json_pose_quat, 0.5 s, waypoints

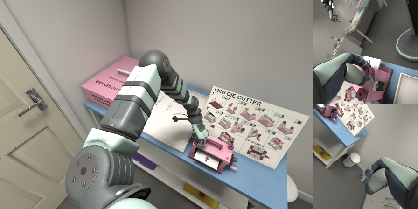R 393 -412 243, -1 0 -100, 94 35 -1, 0, tips 18 37 68, 15 38 104, 5 37 62, -9 34 56. L 471 247 123, 2 -1 -100, 8 100 -1, 19, tips 11 -23 104, 20 -56 106, 5 -54 105, -9 -35 47. Base. Head 54 46. Camera 103 65 756, 40 57 -72, 81 -58 0
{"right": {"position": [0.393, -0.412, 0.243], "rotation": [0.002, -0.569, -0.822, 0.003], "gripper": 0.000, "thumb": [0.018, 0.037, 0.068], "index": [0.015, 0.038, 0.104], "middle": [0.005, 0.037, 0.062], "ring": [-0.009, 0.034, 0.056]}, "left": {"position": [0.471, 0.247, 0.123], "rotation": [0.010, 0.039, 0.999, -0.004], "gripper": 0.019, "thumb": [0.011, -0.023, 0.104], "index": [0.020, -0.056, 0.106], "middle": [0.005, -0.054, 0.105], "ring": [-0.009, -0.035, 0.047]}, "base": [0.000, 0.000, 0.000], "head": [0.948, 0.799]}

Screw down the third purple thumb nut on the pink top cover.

{"right": {"position": [0.392, -0.412, 0.243], "rotation": [0.004, -0.571, -0.821, 0.002], "thumb": [0.019, 0.037, 0.067], "index": [0.014, 0.039, 0.104]}, "left": {"position": [0.471, 0.247, 0.125], "rotation": [0.009, 0.511, 0.860, -0.001], "gripper": 0.017, "index": [0.020, -0.057, 0.106], "middle": [0.005, -0.055, 0.105], "ring": [-0.009, -0.036, 0.047]}, "head": [0.947, 0.799]}
